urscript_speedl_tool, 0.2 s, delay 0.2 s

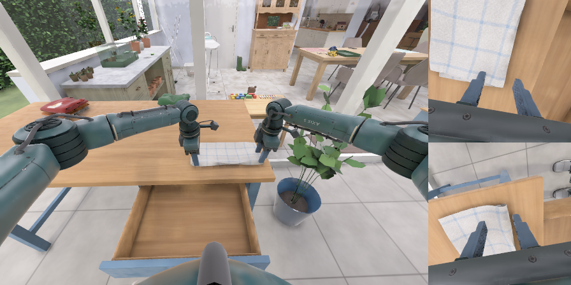R 185 439 461, -9 99 5, 3 5 -100, 44. L -69 439 446, 9 99 5, 4 5 -100, 47. Base. Head 0 39. Camera 1304, 0 63 78, 100 0 0

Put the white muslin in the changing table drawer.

speedl(in_tool([0.001, 0.000, 0.010, 0.00, 0.00, 0.00]), a=5) # right
rq_move(152) # right
speedl(in_tool([-0.001, 0.001, 0.013, 0.00, 0.00, 0.00]), a=5) # left
rq_move(147) # left
set_base([0.000, 0.000, 0.00])
set_head([0.00, 0.00])
